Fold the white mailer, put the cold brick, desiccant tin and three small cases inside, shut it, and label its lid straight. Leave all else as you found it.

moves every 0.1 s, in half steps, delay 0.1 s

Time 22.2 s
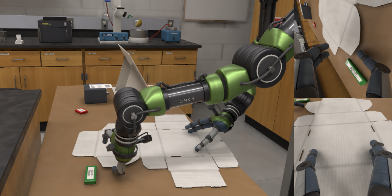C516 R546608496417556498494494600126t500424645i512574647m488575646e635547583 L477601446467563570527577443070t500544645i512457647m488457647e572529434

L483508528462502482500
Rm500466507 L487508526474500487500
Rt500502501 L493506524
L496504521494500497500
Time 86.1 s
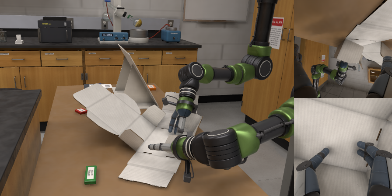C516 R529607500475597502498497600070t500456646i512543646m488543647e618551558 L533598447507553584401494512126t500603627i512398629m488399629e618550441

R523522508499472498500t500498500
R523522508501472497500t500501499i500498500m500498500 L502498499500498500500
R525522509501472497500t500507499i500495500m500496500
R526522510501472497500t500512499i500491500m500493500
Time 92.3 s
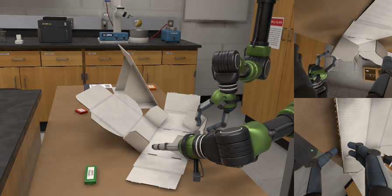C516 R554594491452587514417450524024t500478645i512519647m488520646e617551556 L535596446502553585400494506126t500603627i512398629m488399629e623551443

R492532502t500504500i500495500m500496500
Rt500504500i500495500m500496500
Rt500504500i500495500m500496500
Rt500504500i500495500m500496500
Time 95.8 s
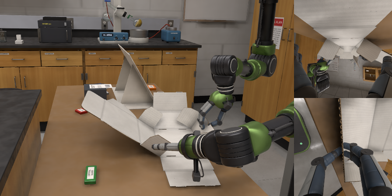C516 R557599504450586493414450489000t500492644i512506646m488506646e628550568 L535596446502553585400494506126t500603627i512398629m488399629e623551443

R503500501
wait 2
Rt500511495i500488495m500491496
Rt500499500i500499500m500499500
Rt500499500i500501500m500501500
Rt500498500i500503500m500503500
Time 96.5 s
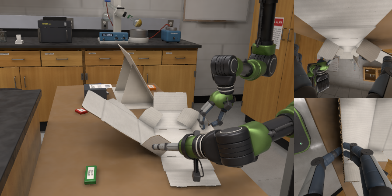C516 R557599504450586493414450489000t500490645i512507647m488506646e629550568 L535596446502553585400494506126t500603627i512398629m488399629e623551443

Rt500497500i500504500m500504500
Rt500492500i500510500m500510500
Rt500483500i500517500m500517500
Rt500477500i500523500m500524500
Rt500473500i500527500m500527500
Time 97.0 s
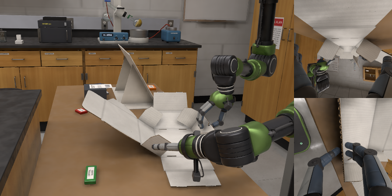C516 R557599504450586494414450489017t500482645i512516646m488515646e628550568 L535596446502553585400494506126t500603627i512398629m488399629e623551443

Rt500482500
Rm500512500
hold
hold
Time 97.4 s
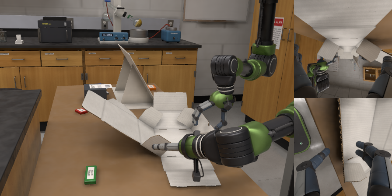C516 R557599504450586494414450489066t500457645i512541647m488541646e628550568 L535596446502553585400494506126t500603627i512398629m488399629e623551443

Rt500499500
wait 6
R507490501499500503500
R515474503499498510500
R524460505497498515500
R531448506497498520500
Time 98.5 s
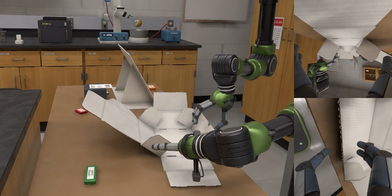C516 R558598504449586493415448489069t500456645i512543646m488542646e629550569 L535596446502553585400494506126t500603627i512398629m488399629e623551443

R524442505492508518500
R509438504483524510500
R492442502474544498500
R475450500467558491500
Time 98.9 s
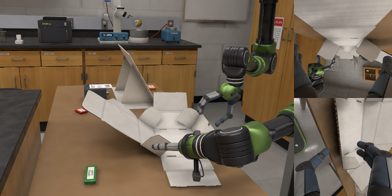C516 R561589504441580492420440495069t500456645i512543646m488542646e632549575 L535596446502553585400494506126t500603627i512398629m488399629e623551443

R463466495465568490500
R455482493465572487500
R449498492467574486500
R443512488467574486500
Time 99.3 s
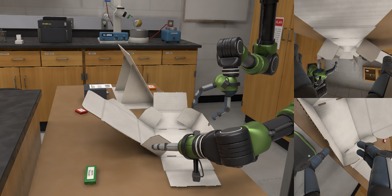C516 R556582504443582498422447534069t500456645i512543646m488542646e632550571 L535596446502553585400494506126t500603627i512398629m488399629e623551443

R438524484468574484500
R435532481466572480500
R429540480465572478500
R427546479467570477500
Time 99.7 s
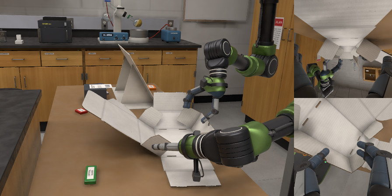C516 R546586502452588505441464572069t500456645i512543646m488542646e627551565 L535596446502553585400494506126t500603627i512398629m488399629e623551443

R427550479468570475500
R429554480468570475500
R442558482472562479500
R459560488480546484500
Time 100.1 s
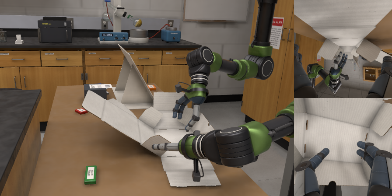C516 R534594498467594504472486595069t500456645i512543646m488542646e619551558 L535596446502553585400494506126t500603627i512398629m488399629e623551443

R477556492488530491500
R492548498
R498540501497506499500
R501532502
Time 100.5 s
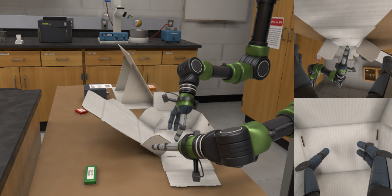C516 R529603496476597502492496600069t500456645i512543646m488542646e616551556 L535596446502553585400494506126t500603627i512398629m488399629e623551443

R501526502
R503522501
R501520502
R501520502t500499501m500500501
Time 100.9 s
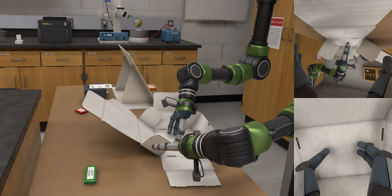C516 R529607496475597501493497600069t500457645i512543646m488543646e616551556 L535596446502553585400494506126t500603627i512398629m488399629e623551443

hold
Rt500498501
Rm500499502
Rt500497501
L497502504
Rt500497501m500498502 L489512513501506502500
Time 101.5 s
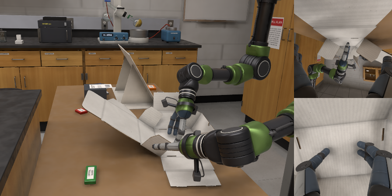C516 R529607496475597501493497600069t500457645i512543646m488544646e615551556 L535596446502553585400494506126t500603627i512398629m488399629e623551443

Rt500496501 L479524523500510504500
L470534533501516506500
L466540537499516507500
Rt500496501 L461538538495516503500
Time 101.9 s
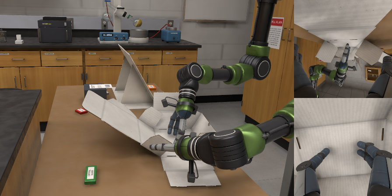C516 R529607496475597501493497600069t500457645i512543646m488543646e615551556 L533599449505552585401492511126t500603627i512398629m488399629e619550441

L459534537489514497500
Rt500495501 L460526536485512494500
L465518536484510493500
L478510538490508494500
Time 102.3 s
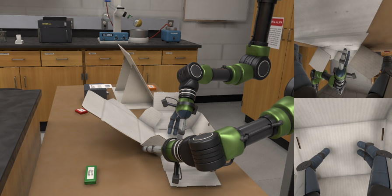C516 R529607496476597501493497600069t500457646i512543646m488543646e615551556 L527605455513556582402493520126t500603627i512398629m488399629e611549439

L493504536496508497500
Rt500495500 L512498530505504502500
Rt500494500 L529494518512500505500
L540492514515498506500
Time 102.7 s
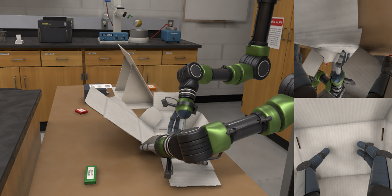C516 R529607496476597501493497600069t500457646i512543646m488543646e615551556 L525606461518558579403496524126t500603627i512398629m488399629e609548440

L545494511512494505500
L547494510507492505500
L546496513505488504500
Rt500494500m500499502 L538496520502482503500
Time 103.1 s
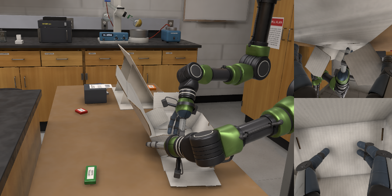C516 R529607496476597501493497600069t500457646i512543646m488543646e615551556 L531605463513553584403491521126t500603626i512398629m488399629e617550443

L528498526502474503500
L517498530503466501500
Rt500494500 L506496531505464497500
L497494527512470493500
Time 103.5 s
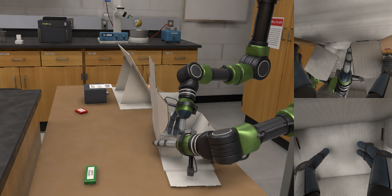C516 R529607496476597502493496600069t500456645i512543646m488543647e615551556 L536605466501552585401489508126t500603626i512398629m488399629e629551448

L489492522520480491500
Rm500500501 L488494511527490494500t500499501
L488500507529496498500
hold
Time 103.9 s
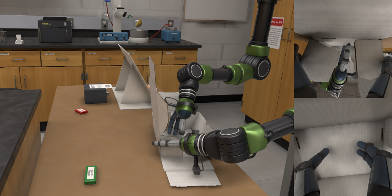C516 R529607496475597502493496600070t500456645i512543646m488543647e615551556 L535603470491545589400493493126t500603626i512398629m488398629e634551449

L495502503512500500500
hold
Rt500494501 Lt500498501m500499499
hold
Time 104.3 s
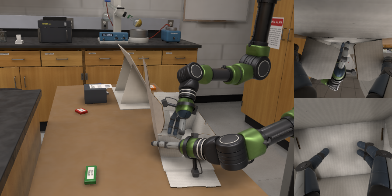C516 R529607496475597502493496600070t500456645i512543646m488543647e615551556 L535603470490538592400494492126t500604626i512398629m488398629e632551449

hold
Rm500500501
Lt500502498
Lt500482512i500506506m500506506
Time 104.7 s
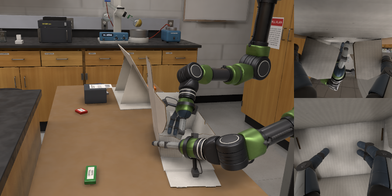C516 R529607496475597501493497600070t500456646i512543646m488543647e615551556 L535603470490538592401494492126t500600629i512398629m488398629e632551449

Li500510508m500508507
Li500512509m500509508
Rt500493500 Lt500490506i500513508m499511508
Li500512507m499510507
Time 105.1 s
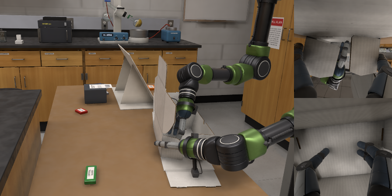C516 R529607496475597501493497600069t500456646i512543646m488543646e615551556 L534603469489537592401494491126t500591636i512406636m488400631e632551449

Li500513507m499507505
Lt499492505i500513507m499502502
Li500512507m498501501
hold
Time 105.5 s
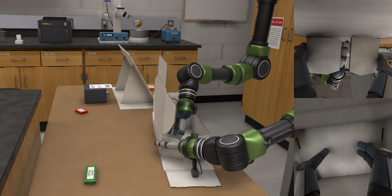C516 R529607496475597501493497600070t500456646i512543646m488543646e615551556 L534603469490537592401494491126t500591636i512413640m488407636e632551448

hold
hold
Lt500499501i500502501
Lt500506496i500500501
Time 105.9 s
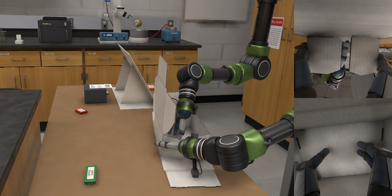C516 R529607496475597501493497600070t500456646i512543646m488543646e615551556 L534603469490537592401494492126t500591636i512413640m488407636e632551448

Li500501500
Lt500505497i500501501
Rt500493500m500501502
Lt500499502
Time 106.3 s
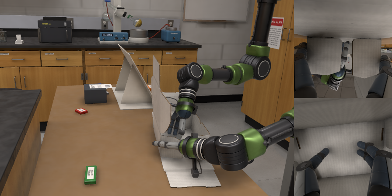C516 R529607496475597501493497600070t500456645i512543646m488543646e615551556 L535603470491538592400494492126t500599631i512412640m488407636e632551448

Lt500495504i500502501
hold
hold
Lm500502501
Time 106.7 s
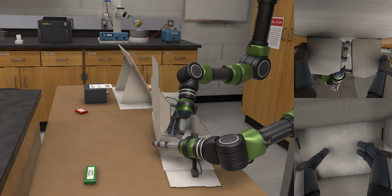C516 R529607496475597502493496600071t500455645i512543646m488543647e615551556 L534603470490538592401494492126t500598632i512411639m488407636e632551449

Rt500495500m500501501 Lt500497502i500503501
R498500501500500500500 Li500503502
hold
hold
Rt500499500 Lm500501501
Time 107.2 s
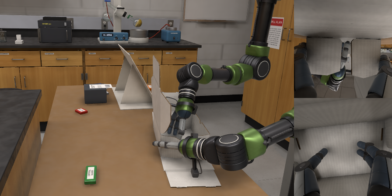C516 R528607496476597502494496600075t500451645i512543646m488543647e615551556 L534603470490538592401494492126t500597632i512411639m488407636e632552449

Rt500502500
R501500502500500500500t500505500
hold
hold
Rm500500499
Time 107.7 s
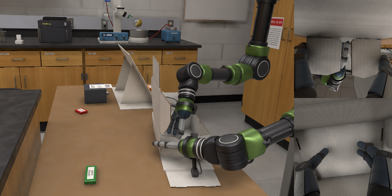C516 R528607496476597503494496600071t500455645i512543646m488544648e615551556 L534603470490538592401494492126t500597632i512411640m488407636e632551449

Rt500499500i500502500m500502499
Rt500493500i500508500m500508499 L502506503
Rt500492500m500507500 L503510501
Rt500492500m500505500 L504512500
Rt500496500
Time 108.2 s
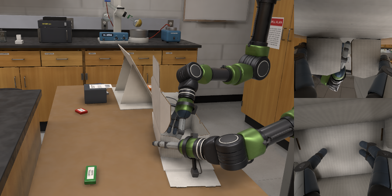C516 R528607496476597502494496600083t500449645i512549647m488550647e615551556 L534603470490538592401494492126t500597632i512411640m488407636e632551449

R504498500498498501500t500499500
R506494499t500501500
R509480500
R510460501
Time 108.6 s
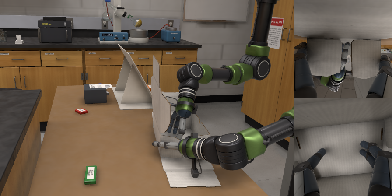C516 R529606496476597502493497600086t500447645i512550646m488550647e616551556 L534604470490539591401494492126t500598631i512412640m488407636e632551449

R515438510502492503500t500501500
R517420523506482510500
R521412541512464521500
R520412557517450530500
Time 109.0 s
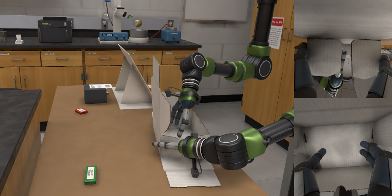C516 R531596498472596501487495599085t500448645i512550646m488550647e618551557 L534604470490539591401494492126t500598631i512412640m488407636e632551449

R521418571521438534500
R521424575523434537500
R520430576523430537500
R517436575523430537500
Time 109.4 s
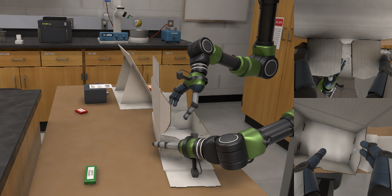C516 R534583510454589499457479588085t500448645i512550646m488550647e626551562 L534604470490539591401494492126t500598631i512412640m488407636e632551449

R513444573523430537500 L503508501
R509454573523430537500
R501464572523430537500
R490472572521430538500
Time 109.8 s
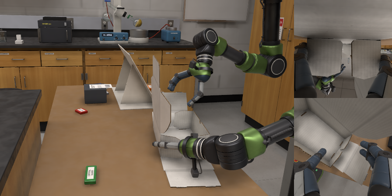C516 R535573522438577487434457562085t500448645i512550646m488550647e635550563 L534604470490540591401494492126t500598631i512412640m488407636e632551449

R483476572522430540500
R474478569522430540500
R473474566525432541500
R472470564528434542500
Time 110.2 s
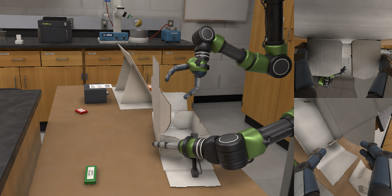C516 R532569533431565469428436527085t500448645i512550646m488550647e639549560 L534604470490540591401494492126t500598631i512412640m488407636e632551449

R474468560530434541500
R477468557532432537500
R479476553532430533500
R482488549532428528500
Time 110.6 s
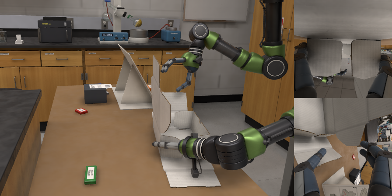C516 R527563543432555451442420489085t500448645i512550646m488550647e635550556 L534604470490540591401494492126t500598631i512412640m488407636e632551449

R487504546527426524500
R488520541524424519500
R493542536517422514500
R493562529509420509500
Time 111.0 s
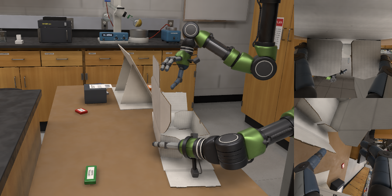C516 R525565550449556434465417457085t500448645i512550646m488550647e625551557 L534604470490540591401494492126t500598631i512412640m488407636e632551449

R495578516502424503500
R498584501497434499500
R498578480498450497500
R496566461502468495500
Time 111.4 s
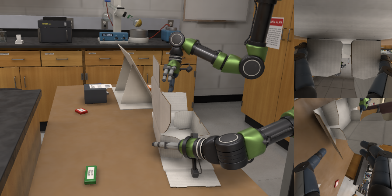C516 R525577552479556419487417446085t500448645i512550646m488550647e614551560 L534604470490540591401494492126t500598631i512412640m488407636e632551449

R495546450505482493500
R494528448503492489500
R495512459501496490500
hold
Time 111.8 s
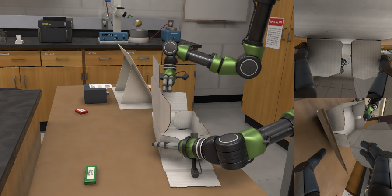C516 R524585545491557418489418444085t500448645i512550646m488550647e610551560 L534604470490540591401494492126t500598631i512412640m488407636e632551449

R500500488
hold
hold
hold
hold
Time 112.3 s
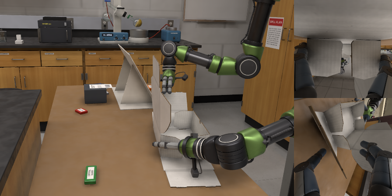C516 R524585542493557418488418444085t500448645i512550646m488550647e609551560 L534604470490540591401494492126t500598631i512412640m488407636e632551449

hold
hold
R501500497
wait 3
R501486493497508499500
R499474487495514498500
R500464479486522499500
R502460474479526500500
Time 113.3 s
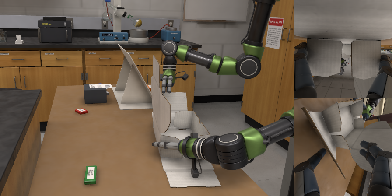C516 R524584541490556418486418445085t500448645i512550646m488550647e610551560 L534604470490540591401494492126t500598631i512412640m488407636e632551449

R503460473470518500500
R504462470465506499500
R504468470460492497500
R502472471457482497500
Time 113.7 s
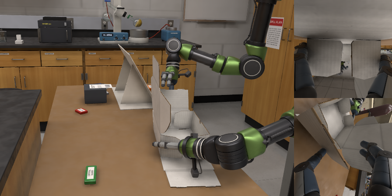C516 R524577537481544412480411459085t500448645i512550646m488550647e613551560 L534604470490540591401494492126t500598631i512412640m488407636e632551449

R502480476461480496500
R501484481470482496500
R502490487482488496500
hold
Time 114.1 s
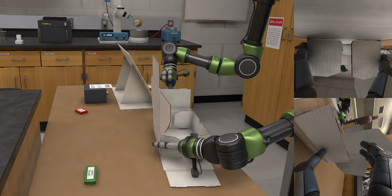C516 R524573533491525403481404477085t500448645i512550646m488550647e609551561 L534604470490540591401494492126t500598631i512412640m488407636e632551449

hold
hold
hold
R506502494497494511500t500509500i500491500m500492500
R510504492496486521500t500512500i500488500m500488500
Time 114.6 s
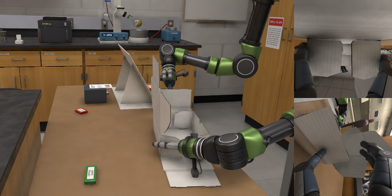C516 R524572532494521402481404481085t500448645i512550646m488550647e607551561 L534604470490540591401494492126t500598631i512412640m488407636e632551449

R516506489491478533500t500507500i500494500m500494500
R520506487487474539500t500508500i500494500m500495500
R521514479487478535500t500517498i500487499m500487499
R518526474489484525500t500526494i500479497m500479497
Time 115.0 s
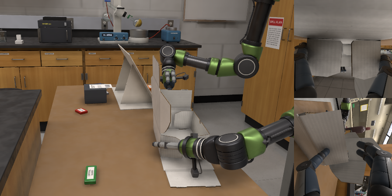C516 R526573530501516401498401484067t500458645i512541647m488542647e609551561 L534604470490540591401494492126t500598631i512412640m488407636e632551449

R514538476499492514500t500523495i500481497m500480497
R512550484511498508500t500488502i500507501m500506501
R510554490525502504500t500477504
R509556491536504503500t500472504m500514502
